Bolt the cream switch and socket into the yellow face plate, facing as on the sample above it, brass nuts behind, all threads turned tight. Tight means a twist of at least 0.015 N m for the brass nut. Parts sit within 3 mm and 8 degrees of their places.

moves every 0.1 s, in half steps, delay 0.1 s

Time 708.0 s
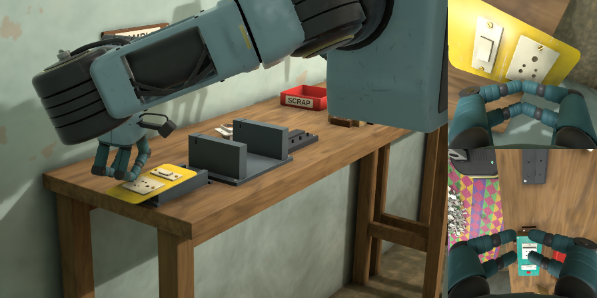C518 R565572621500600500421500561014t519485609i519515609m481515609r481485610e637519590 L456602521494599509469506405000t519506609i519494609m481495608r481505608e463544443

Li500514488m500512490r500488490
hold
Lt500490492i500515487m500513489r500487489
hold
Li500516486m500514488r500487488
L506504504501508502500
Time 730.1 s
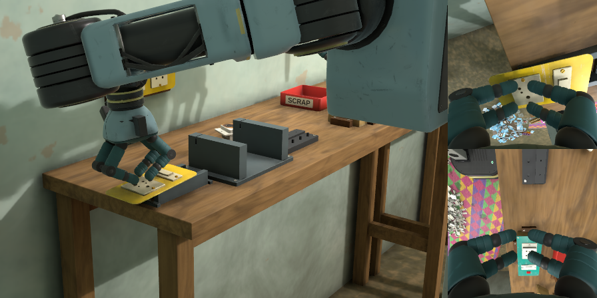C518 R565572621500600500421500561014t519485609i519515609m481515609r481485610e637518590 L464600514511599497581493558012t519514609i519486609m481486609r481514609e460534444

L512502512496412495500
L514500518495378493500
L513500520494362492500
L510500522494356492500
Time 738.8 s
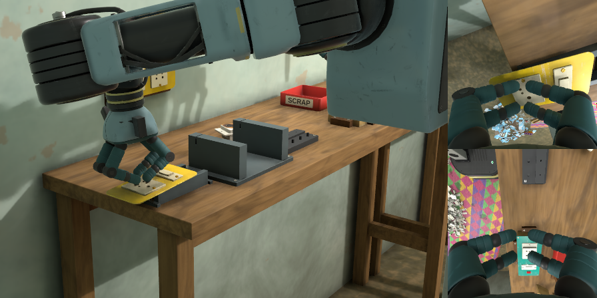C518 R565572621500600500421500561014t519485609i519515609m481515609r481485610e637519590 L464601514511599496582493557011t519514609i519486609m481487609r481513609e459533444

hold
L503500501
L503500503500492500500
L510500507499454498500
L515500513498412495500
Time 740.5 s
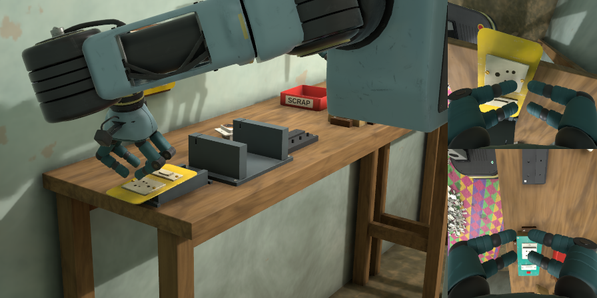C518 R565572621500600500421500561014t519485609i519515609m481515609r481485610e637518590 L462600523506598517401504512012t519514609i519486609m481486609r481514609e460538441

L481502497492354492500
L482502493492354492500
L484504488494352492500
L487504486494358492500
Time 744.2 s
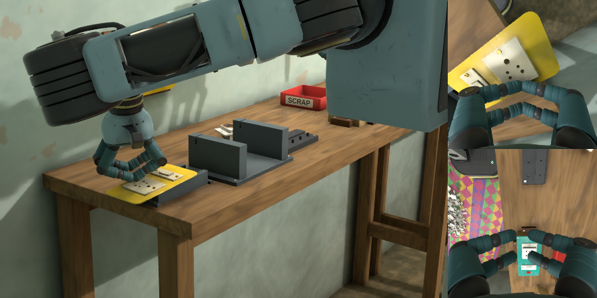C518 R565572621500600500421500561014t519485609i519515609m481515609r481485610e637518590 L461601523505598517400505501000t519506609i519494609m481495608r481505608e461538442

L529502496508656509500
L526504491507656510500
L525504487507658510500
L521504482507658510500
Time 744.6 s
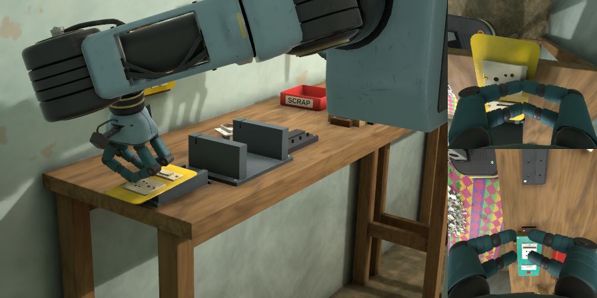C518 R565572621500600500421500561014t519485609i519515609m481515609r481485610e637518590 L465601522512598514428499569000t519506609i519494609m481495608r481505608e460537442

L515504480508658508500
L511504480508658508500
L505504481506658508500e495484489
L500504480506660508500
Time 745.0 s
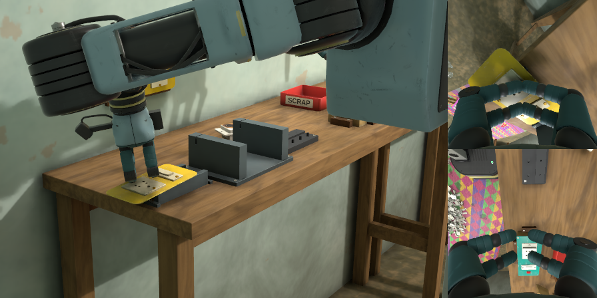C518 R565572621500600500421500561014t519485609i519515609m481515609r481485610e637518590 L466602518515599505506494600000t519506609i519494609m481495608r481505608e460535443

L495504483506660508500
L491504484506652508500
L494504492504610505500
L498504496502564504500
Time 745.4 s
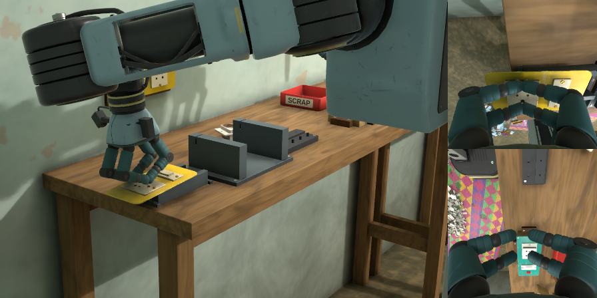C518 R565572621500600500421500561014t519485609i519515609m481515609r481485610e637519590 L464602515511599497579493561000t519505609i519493609m481495608r481505608e459533444

hold
hold
hold
hold
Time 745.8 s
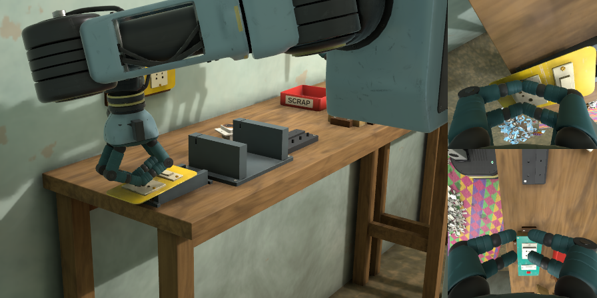C518 R565572621500600500421500561014t519485609i519515609m481515609r481485610e637519590 L464602514509600496589494546000t519505609i519493609m481495608r481505608e459533445

L504502500t500491492i500514489m500512490r500487489
L504500498499498498500t500497498i500505497m500504497r500495497
L504496498499486498500t500501500i500499500m500499500r500501500
L506490499499474498500t500503500i500496500m500497500r500503500
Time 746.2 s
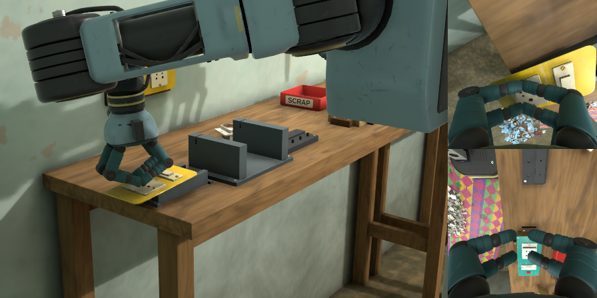C518 R565572622500600500421500561014t519485609i519515609m481515609r481485610e637519590 L464602514510599496588493547000t519505609i519493609m481494608r481506609e459533444

L504490500499474498500t500509500i500493500m500493500r500508500
Lm500493500
hold
Lr500503500
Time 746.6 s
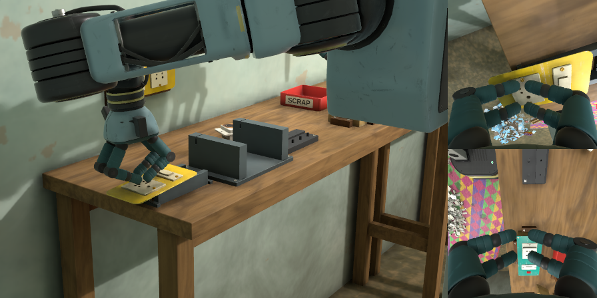C518 R565572621500600500421500561014t519485609i519515609m481515609r481485610e637518590 L464600514511599497582493557011t519514609i519487609m481488609r481513609e459533444

hold
hold
L508500508497456499500
L513500514494410496500
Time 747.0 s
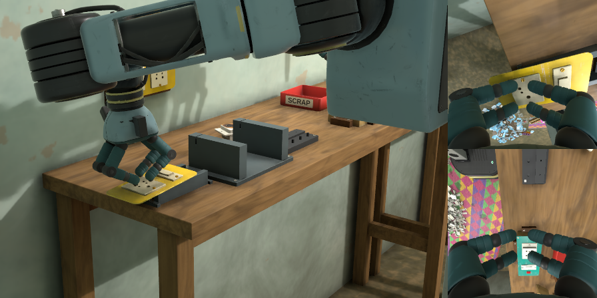C518 R565572621500600500421500561014t519485609i519515609m481515609r481485610e637518590 L465600515512599498575493566012t519514609i519486609m481486609r481514609e459533444

L515500520493374494500
L514500522494360492500
L509500525494356492500e501504471
L504500524494354492500
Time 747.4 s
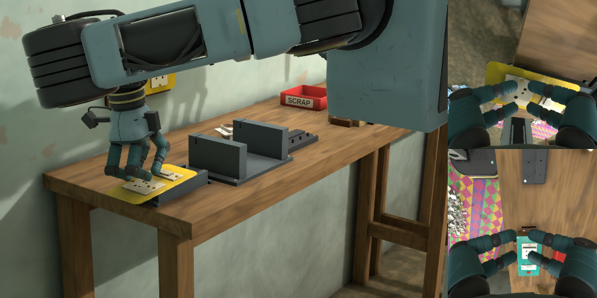C518 R565572621500600500421500561014t519485609i519515609m481515609r481485610e637518590 L466600518515599505508494599012t519514609i519486609m481486609r481514609e460535443

L500500524494354492500
L494500522494354492500
L491500519494354492500
L486502517494352492500
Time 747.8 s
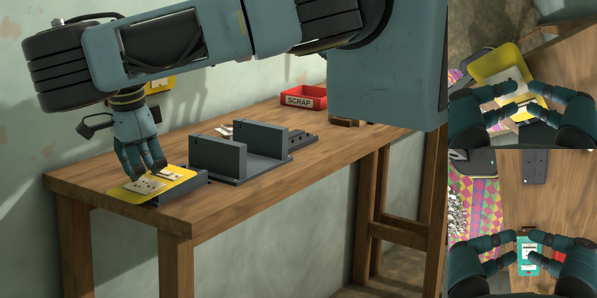C518 R565572621500600500421500561014t519485609i519515609m481515609r481485610e637518590 L465600522512598513433499574012t519514609i519486609m481486609r481514609e460536442

L484502514494352492500
L483502512494352492500
L481502506494354492500e500502476
L479502503494354492500e499500478
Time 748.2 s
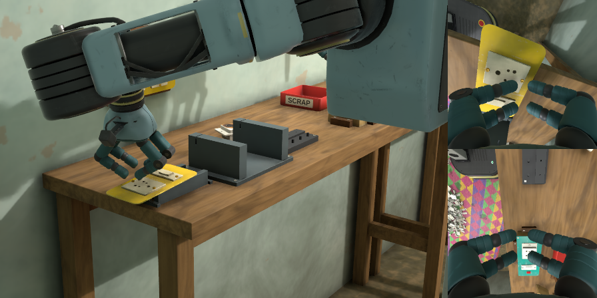C518 R565572621500600500421500561014t519485609i519515609m481515609r481485610e637518590 L462600523505598516401503512012t519514609i519486609m481486609r481514609e460537441

L480502498494354492500
L482502493494352492500
L484502488494352492500
L487504486495358493500
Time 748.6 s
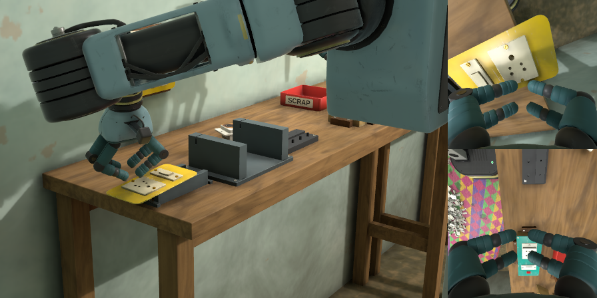C518 R565572621500600500421500561014t519485609i519515609m481515609r481485610e637519590 L458600522497599514424507436012t519514609i519486609m481486609r481514609e460538442

L492508486496386495500
L497512493497422497500
L500512496499456498500
hold
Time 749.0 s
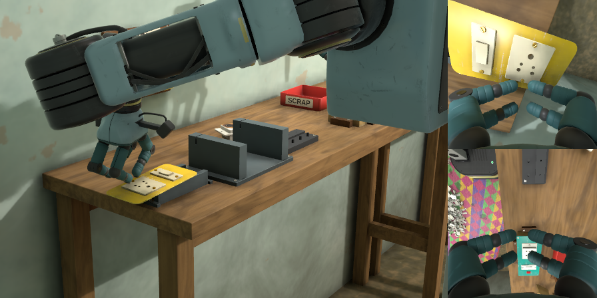C518 R565572621500600500421500561014t519485609i519515609m481515609r481485610e637519590 L457602520493599510466507406012t519514609i519486609m481486609r481514609e461540442

hold
hold
Li500499500
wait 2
Lt500495500i500505500m500505500r500495500
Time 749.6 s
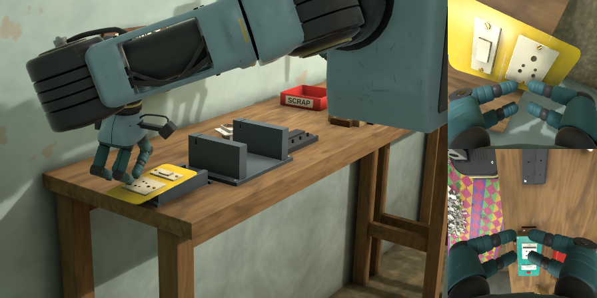C518 R565572621500600500421500561014t519485609i519515609m481515609r481485610e637519590 L457602520493599510469507405012t519514609i519486609m481486609r481514609e461540442

L504502500
Lt500495500r500495500
Lt500495500i500505500m500505500r500495500
Lt500495500i500505500m500505500r500495500
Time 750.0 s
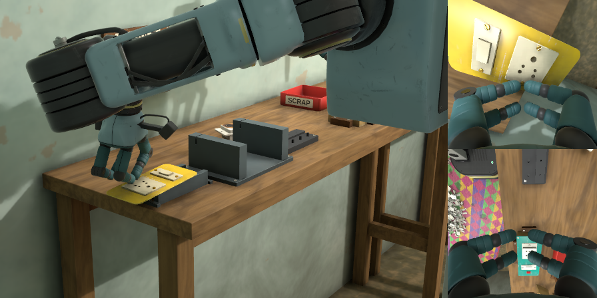C518 R565572621500600500421500561014t519485609i519515609m481515609r481485610e637519590 L457602520493599510469507405000t519508609i519492609m481492609r481508609e461540442

Lr500495500
Lt500498499i500504498m500504498r500496498
Lt500493495i500511492m500510492r500489491
Lt500489490i500516485m500516485r500484484
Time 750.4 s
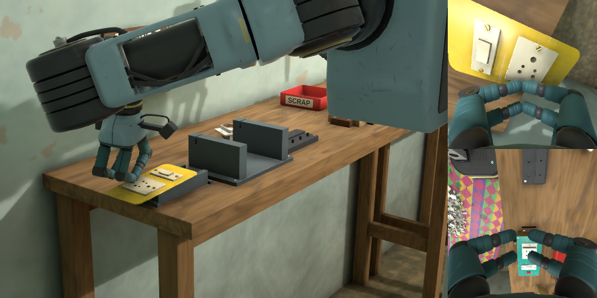C518 R565572621500600500421500561014t519485609i519515609m481515609r481485610e637519590 L457602520493599510469507405000t519506609i519494609m481494609r481506609e461540442

Lt500488490i500517484m500517485r500483484
hold
Lm500515486
hold
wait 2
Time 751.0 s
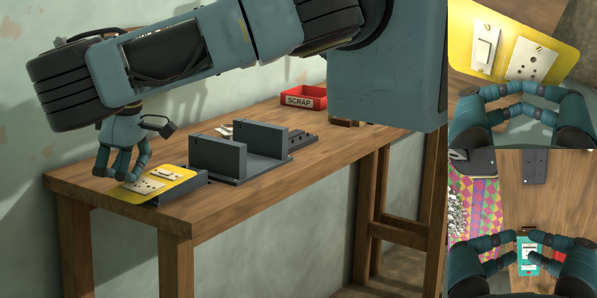C518 R565572621500600500421500561014t519485609i519515609m481515609r481485610e637519590 L457602520493599510469507405000t519506609i519494609m481495608r481505608e461540442

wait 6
L503502503
L504502505
hold
hold
hold
L509502511501526502500
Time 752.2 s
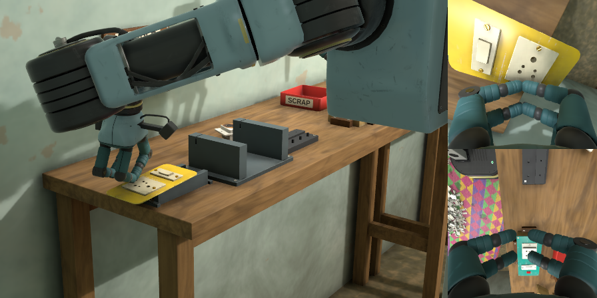C518 R565572621500600500421500561014t519485609i519515609m481515609r481485610e637519590 L457602520493599510469507405000t519506609i519494609m481495608r481505608e461540442

L512502517502554504500
L514502518502574504500
L517502519504584505500
L517502519504586505500e496488480
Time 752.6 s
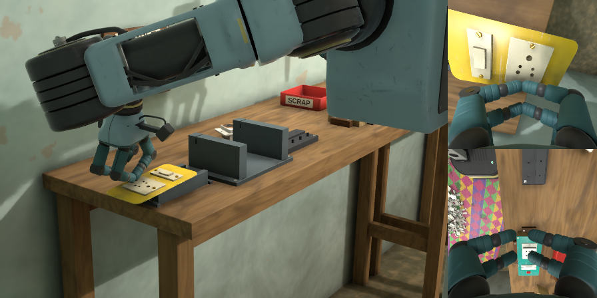C518 R565572621500600500421500561014t519485609i519515609m481515609r481485610e637519590 L458602521495599512444507417000t519506609i519494609m481495608r481505608e461539442

L518502516504584505500
L515502513502562504500
hold
L510504509
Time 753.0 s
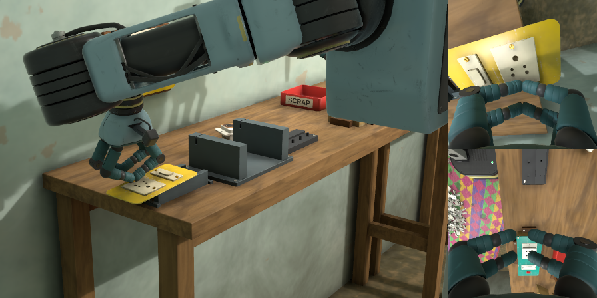C518 R565572621500600500421500561014t519485609i519515609m481515609r481485610e637519590 L459602523498599515416506447000t519506609i519494609m481495608r481505608e461538442

hold
hold
hold
L514504507503544503500
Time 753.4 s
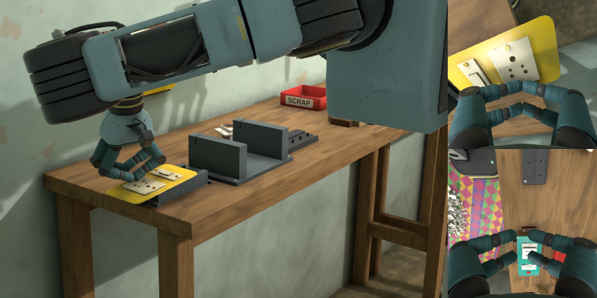C518 R565572621500600500421500561014t519485609i519515609m481515609r481485610e637519590 L459602523499599515414506450000t519506609i519494609m481495608r481505608e461538442

L521502508504590505500
L527502506507626506500
L529502502508644508500
L530502498508652508500
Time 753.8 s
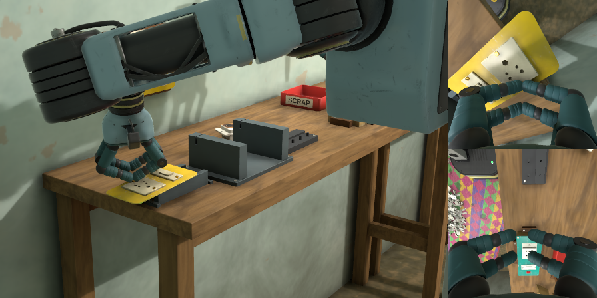C518 R565572621500600500421500561014t519485609i519515609m481515609r481485610e637519590 L462601523505599516400504505000t519506609i519494609m481495608r481505608e460537442

L530502493508656509500
L527504488508658509500
L524504485508658508500e496486486
L519504483506652508500
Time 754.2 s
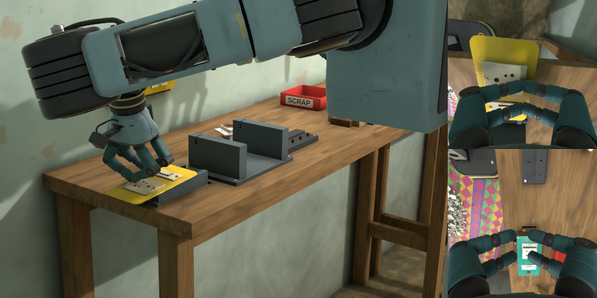C518 R565572621500600500421500561014t519485609i519515609m481515609r481485610e637519590 L465601521513598513439498579000t519506609i519494609m481495608r481505608e460536442

L514504483506646508500
L511504484505634507500
L509504485505624507500
L505504487504616505500
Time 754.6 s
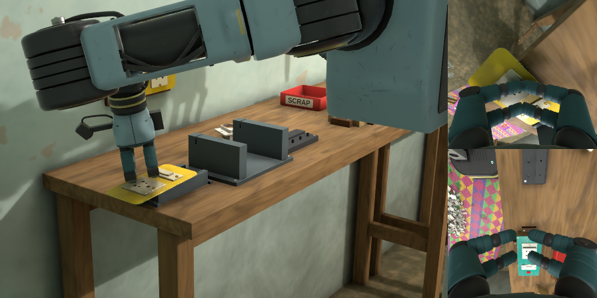C518 R565572621500600500421500561014t519485609i519515609m481515609r481485610e637519590 L466602518515599504510494599000t519506609i519494609m481495608r481505608e460534444

L504504489504608505500
L500504491504604505500
L499504492504598505500
L497504493502594505500
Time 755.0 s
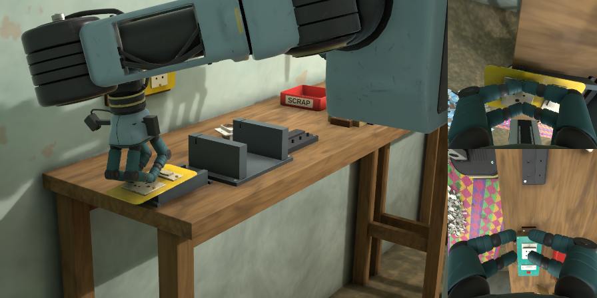C518 R565572621500600500421500561014t519485609i519515609m481515609r481485610e637519590 L465602516513599499563493577000t519505609i519493609m481495608r481505608e460534444

L498504495502586505500
L499504498502562504500
hold
hold
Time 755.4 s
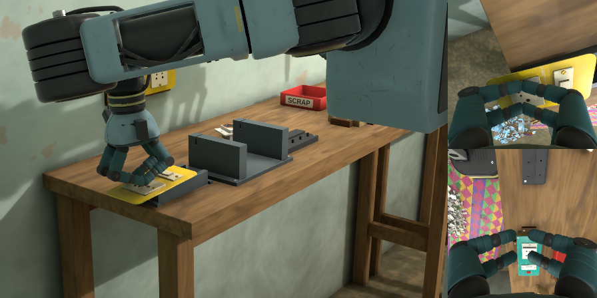C518 R565572621500600500421500561014t519485609i519515609m481515609r481485610e637519590 L464602514510599496586494551000t519505609i519493609m481495608r481505608e459533445

hold
hold
hold
L505502502
L504500498
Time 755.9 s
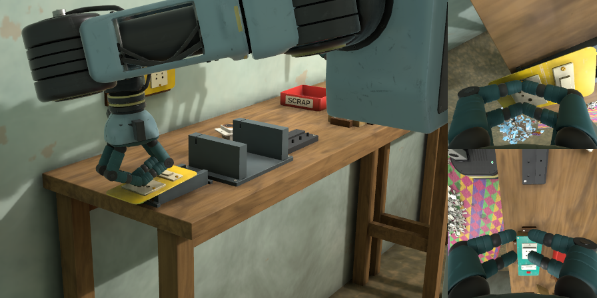C518 R565572621500600500421500561014t519485609i519515609m481515609r481485610e637519590 L464602514509599496588494548000t519505609i519493609m481495608r481505608e459533445

hold
hold
hold
Lt500492493i500514487m500512490r500488489
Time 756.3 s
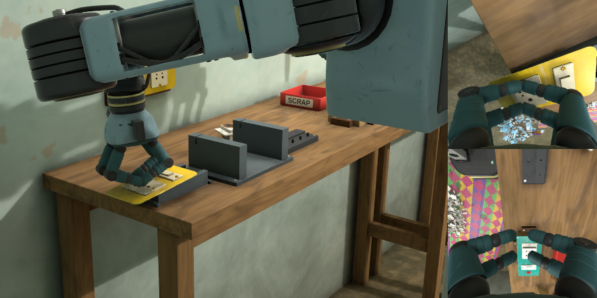C518 R565572622500600500421500561014t519485609i519515609m481515609r481485610e637519590 L464602514509599496588494547000t519505609i519493609m481495608r481505608e459533444

L504500500500500500500t500497498i500505496m500504497r500495497
L504496500499486498500t500501500i500499500m500499500r500501500
L507490501499474498500t500503500i500496500m500497500r500503500
L507490501499474498500t500509500i500492500m500493500r500508500
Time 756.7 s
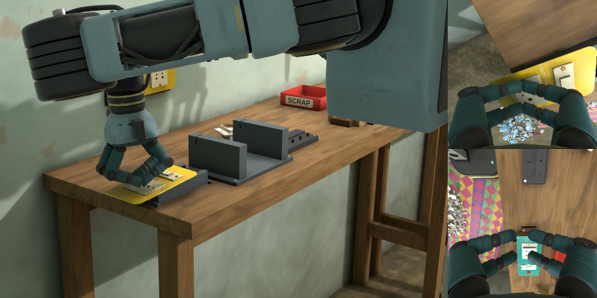C518 R565572621500600500421500561014t519485609i519515609m481515609r481485610e637519590 L464601514510599496586493550000t519506609i519493609m481494609r481506609e459533444

Li500494500m500493500
hold
Lr500503500
hold
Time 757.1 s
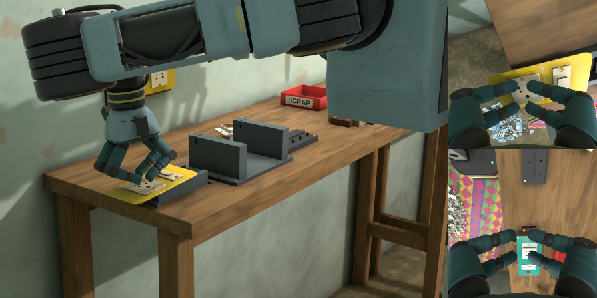C518 R565572621500600500421500561014t519485609i519515609m481515609r481485610e637519590 L465600514511599497581493558012t519514609i519486609m481487609r481513609e459533444

hold
L506502508497454499500
L509502516496410495500
L511500521495374493500e500504476
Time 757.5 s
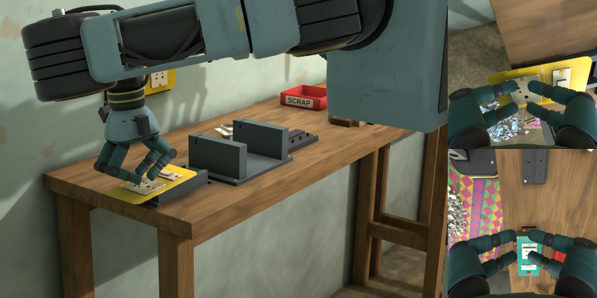C518 R565572621500600500421500561014t519485609i519515609m481515609r481485610e637519590 L465600515512599498568493573012t519514609i519486609m481486609r481514609e459533444

L511500521494362492500e500502474
L508500523494356492500
L503500523494354492500
L500500524494354492500
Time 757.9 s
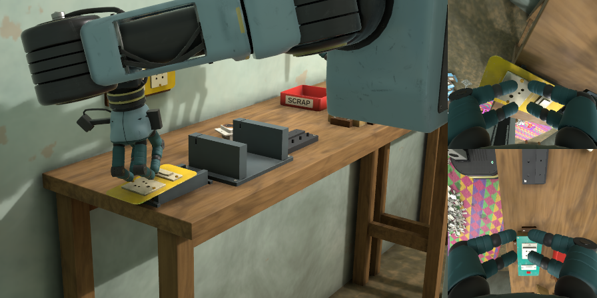C518 R565572621500600500421500561014t519485609i519515609m481515609r481485610e637519590 L466600519515599507486495599012t519514609i519486609m481486609r481514609e459534443

L494500522494354492500
L492500521494354492500
L488500518494354492500
L484502514494354492500
